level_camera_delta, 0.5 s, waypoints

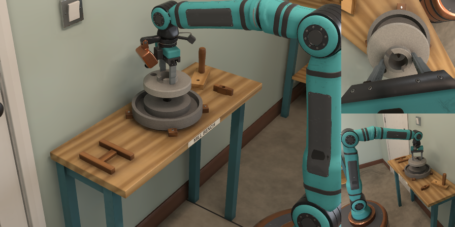R -13 838 1605, 0 100 0, 42 0 -91, 70. Base. Camera 994, 0 53 85, 100 0 0

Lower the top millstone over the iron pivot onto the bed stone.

R500537499500500500490 B500500500
